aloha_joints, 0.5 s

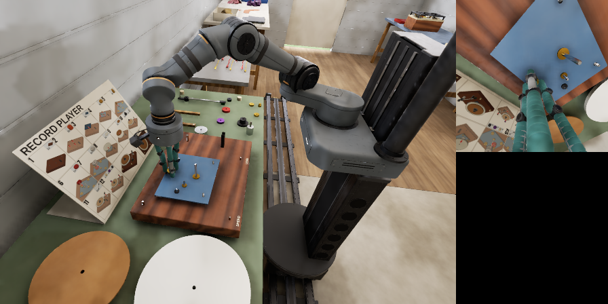R joints 24 -59 55 67 -19 69 109, 591 207 91, 0 0 -100, -100 5 0, 25. Torso joints 743. Base. Camera 370 729 651, 5 -75 -66, -99 -12 6
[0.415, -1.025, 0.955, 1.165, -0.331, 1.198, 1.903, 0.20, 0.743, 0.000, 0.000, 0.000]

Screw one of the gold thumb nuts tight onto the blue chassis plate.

[0.417, -1.029, 0.956, 1.164, -0.333, 1.200, 2.735, 0.28, 0.743, 0.000, 0.000, 0.000]
